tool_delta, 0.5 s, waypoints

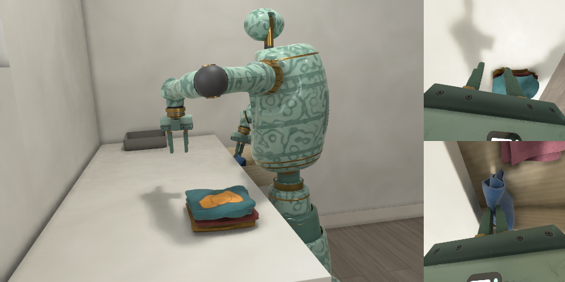R 106 493 1846, -29 95 -11, 94 31 17, 7. L -137 302 1263, 0 100 0, 100 0 -1, 41. Base. Camera 1282, -1 22 98, 100 6 0

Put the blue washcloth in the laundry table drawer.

R501511515520495499497 L500500500 B500500500
